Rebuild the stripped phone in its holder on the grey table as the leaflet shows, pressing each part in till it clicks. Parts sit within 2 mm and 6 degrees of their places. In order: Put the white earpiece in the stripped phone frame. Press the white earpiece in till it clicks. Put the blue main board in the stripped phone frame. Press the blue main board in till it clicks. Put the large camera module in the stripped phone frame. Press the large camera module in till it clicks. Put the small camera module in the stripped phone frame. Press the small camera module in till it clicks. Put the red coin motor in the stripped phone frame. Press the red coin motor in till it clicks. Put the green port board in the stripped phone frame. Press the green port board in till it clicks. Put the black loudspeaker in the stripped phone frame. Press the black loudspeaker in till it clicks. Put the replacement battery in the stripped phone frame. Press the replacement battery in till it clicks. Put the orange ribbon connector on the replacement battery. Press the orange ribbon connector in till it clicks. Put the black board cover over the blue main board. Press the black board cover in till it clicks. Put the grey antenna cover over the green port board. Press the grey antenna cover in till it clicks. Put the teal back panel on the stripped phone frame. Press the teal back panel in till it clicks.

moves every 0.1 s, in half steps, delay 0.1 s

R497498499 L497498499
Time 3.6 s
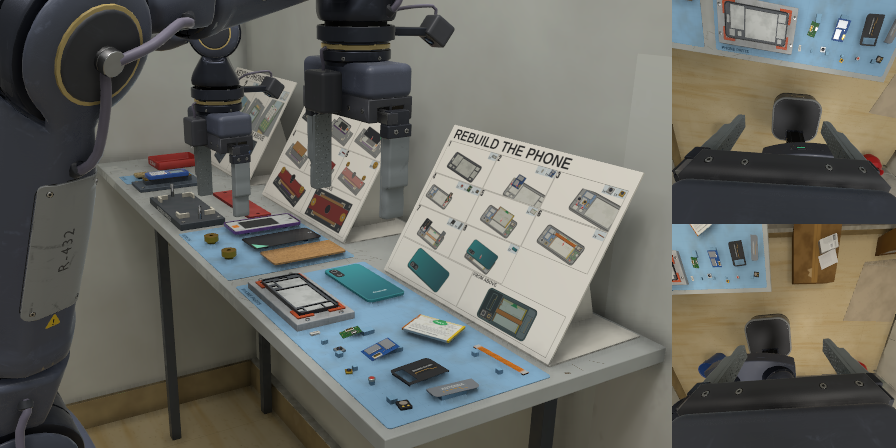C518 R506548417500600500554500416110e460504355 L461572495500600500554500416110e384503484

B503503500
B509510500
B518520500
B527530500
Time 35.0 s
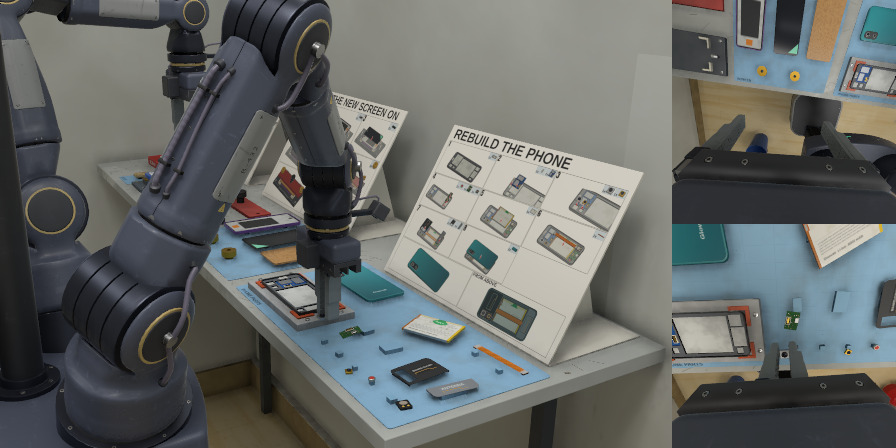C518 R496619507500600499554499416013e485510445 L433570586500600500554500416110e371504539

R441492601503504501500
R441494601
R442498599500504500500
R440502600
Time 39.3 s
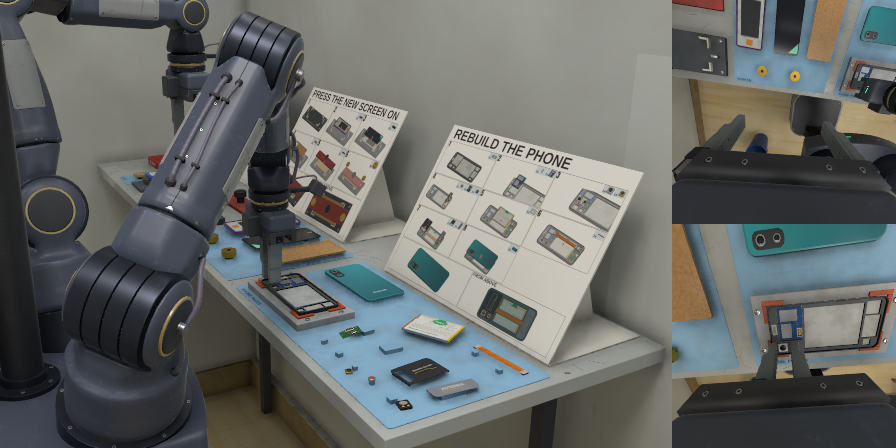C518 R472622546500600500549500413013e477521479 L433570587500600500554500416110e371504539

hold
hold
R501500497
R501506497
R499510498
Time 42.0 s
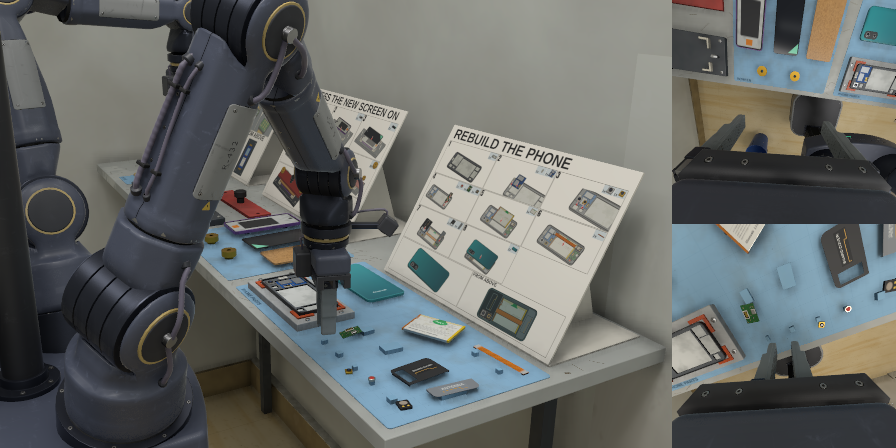C518 R498618488500600501520501402020e480506433 L433570586500600500554500416110e371504539

R525510441500510500500
R514516468
R505518487499502498500
hold
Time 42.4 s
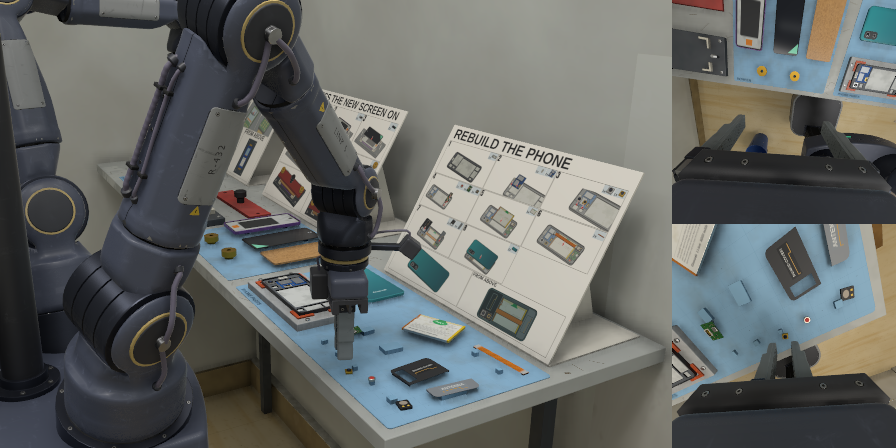C518 R504621476500600501513501401020e479506427 L433570586500600500554500416110e371504539

hold
hold
R497500499
R497502499
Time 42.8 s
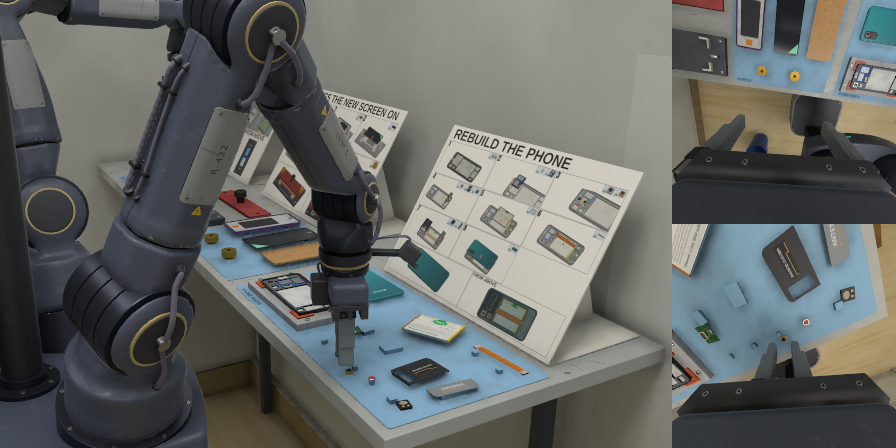C518 R504622476500600500513500401020e479506428 L433570586500600500554500416110e371504539

R499512498
R499522498
R499524498
R497518499
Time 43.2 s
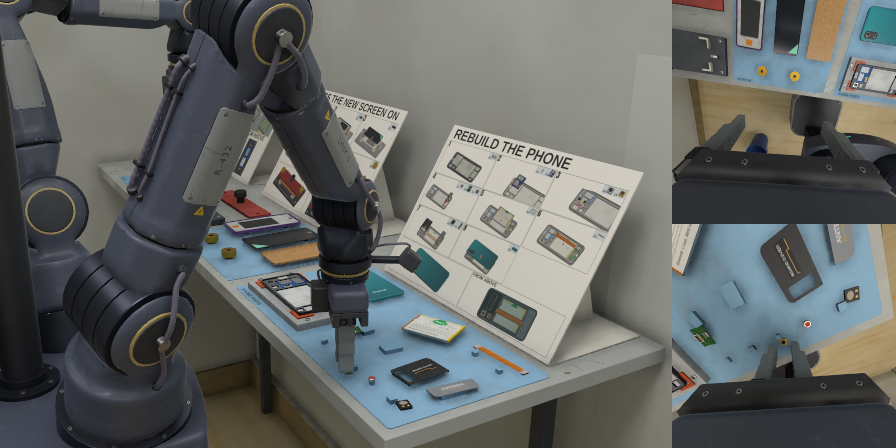C518 R504625476500600500513500401020e481507430 L433570586500600500554500416110e371504539

R497508499500500500500
hold
R499498498
R499498498500500500488
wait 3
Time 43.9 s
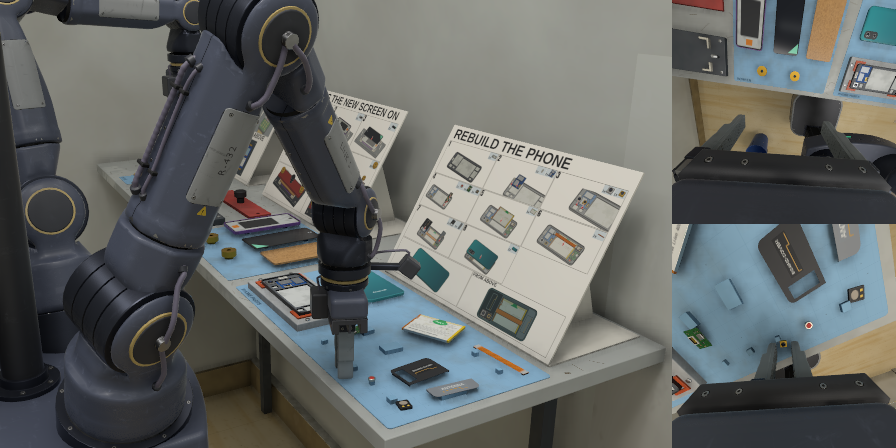C518 R504627475500600500513500401020e482507431 L433570586500600500554500416110e371504539

hold
hold
hold
R499500498500500500497
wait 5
R498500501
hold
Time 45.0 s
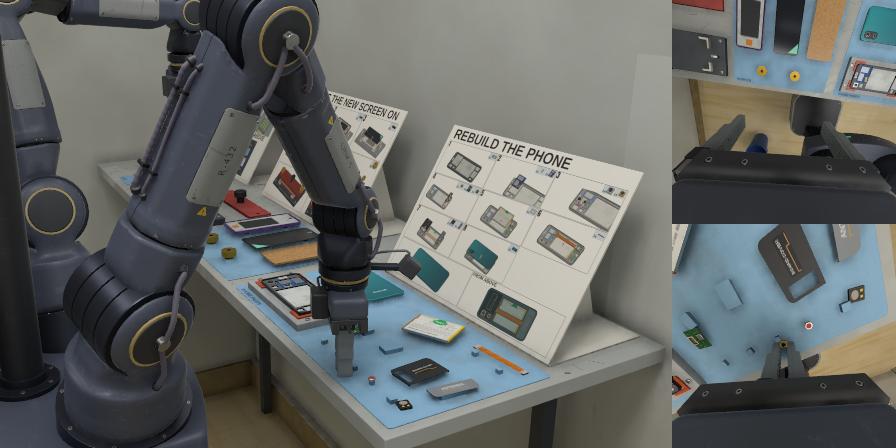C518 R504627475500600500513500401009e482507431 L433570586500600500554500416110e371504539

hold
hold
R497486499
R497472503
R486466523500494500500
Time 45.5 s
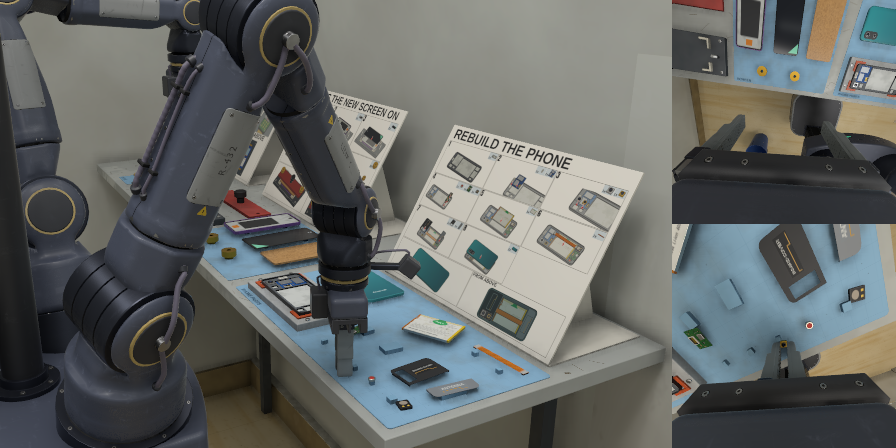C518 R504626476500600500513500401009e482507431 L433570586500600500554500416110e371504539

R475470548500488500500
R463474575500484500500
R454478591500484500500
R448484601500484500500
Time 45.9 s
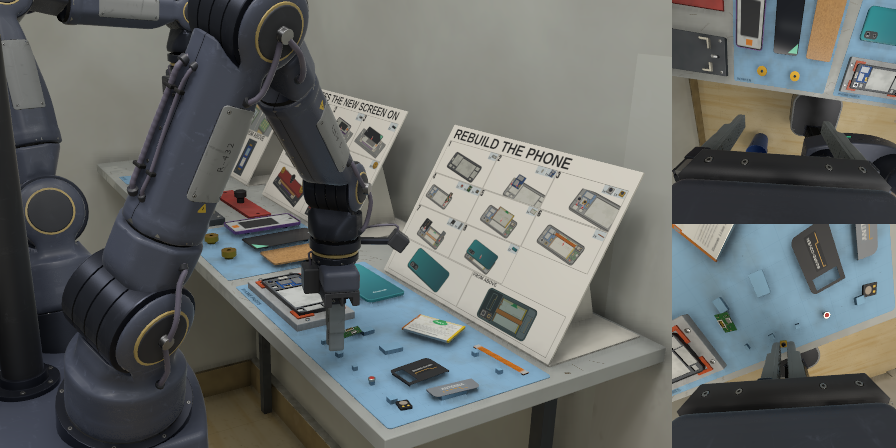C518 R500620485500600500520500402009e480506433 L433570586500600500554500416110e371504539

R448488603500484500500
R449490600502484499500
R448492603503484501500
R449496600503484501500e504522575
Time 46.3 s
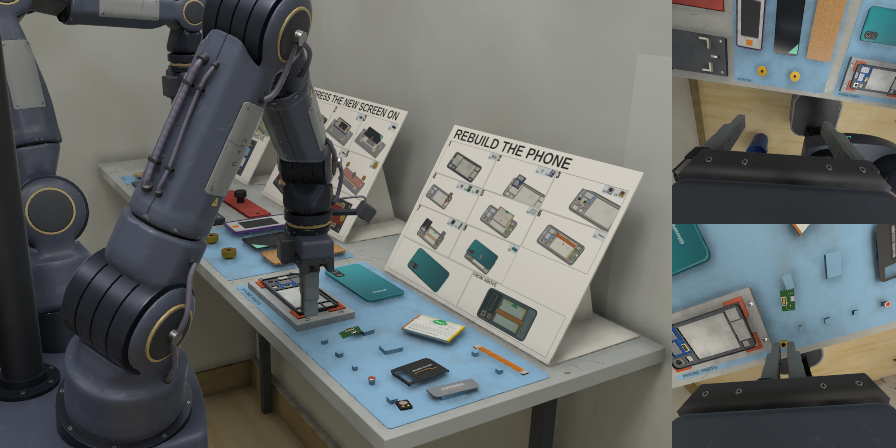C518 R489617506500600499531499405009e480508447 L433570586500600500554500416110e371504539

R450500602500484500500e502528580
R451502599500484500500
R450504597502484499500
R459506581503486501500
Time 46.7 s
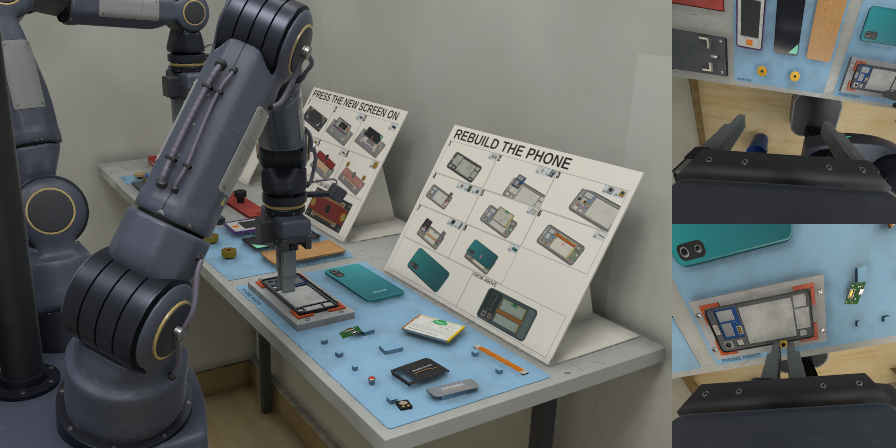C518 R479617527500600499542499409009e480513464 L433570586500600500554500416110e371504539

R468508562502488499500
R483512531
R493516509
R501512497501500502500
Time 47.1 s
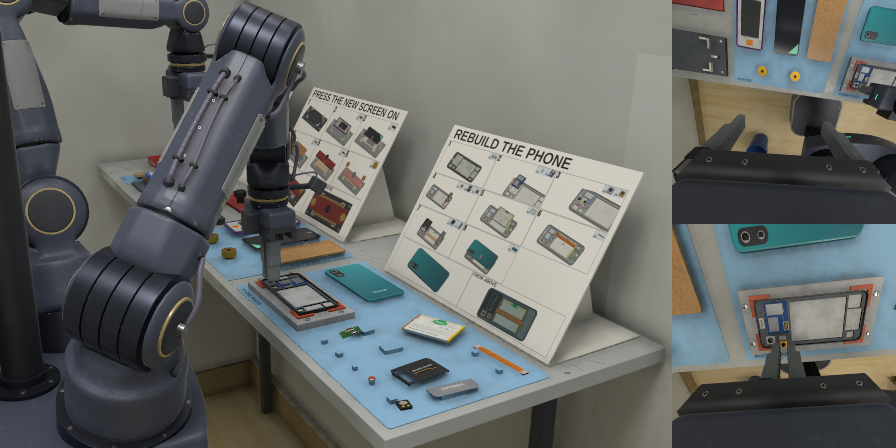C518 R473619541501600500549499413009e478518475 L433570587500600500554500416110e371504539

hold
hold
hold
R499502498502498499500
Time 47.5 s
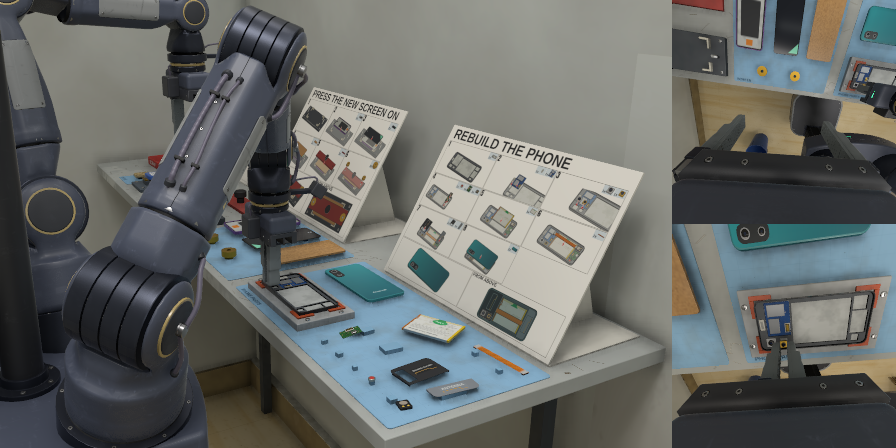C518 R473621541500600500549500413009e478519476 L433570586500600500554500416110e371504539

R501506497502496499500
R501508497500496500500
R500504496500498500506
hold
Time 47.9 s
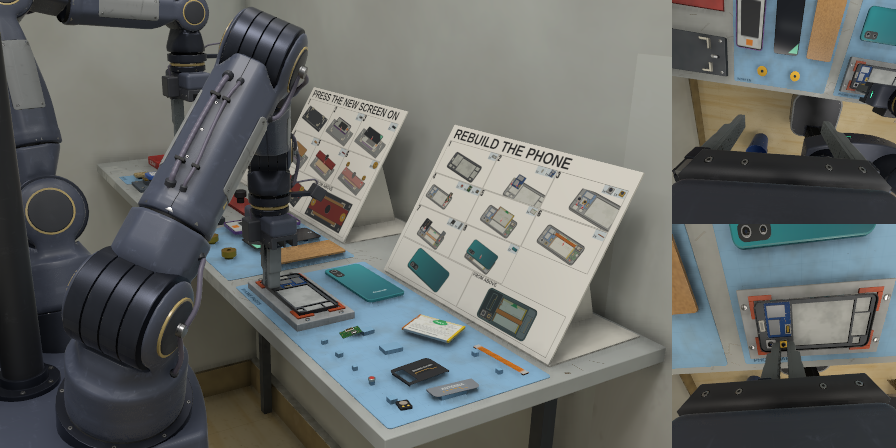C518 R473622541500600500551500414009e478520476 L433570587500600500554500416110e371504539

R499500498
R499500498
hold
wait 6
R505496502500502500500
